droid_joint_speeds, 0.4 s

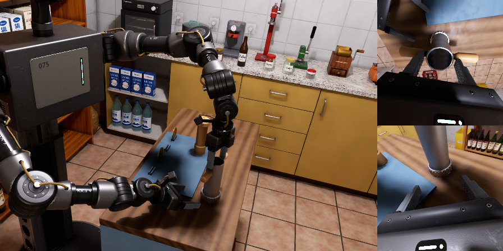R joints 58 10 -91 76 -8 -8 -119, 587 148 35, 36 83 -42, 92 -39 1, 93. L joints 105 19 -118 71 -72 21 141, 629 233 167, 0 0 -100, 2 100 0, 69. Torso joints 804. Camera 1050 -615 825, -47 73 -49, 80 59 9

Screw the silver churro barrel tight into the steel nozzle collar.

[-0.02, -0.21, 0.02, -0.32, 0.02, 0.10, 0.01, 0.15, -0.09, 0.02, 0.23, -0.06, -0.19, -0.14, 1.06, 0.37, 0.001]
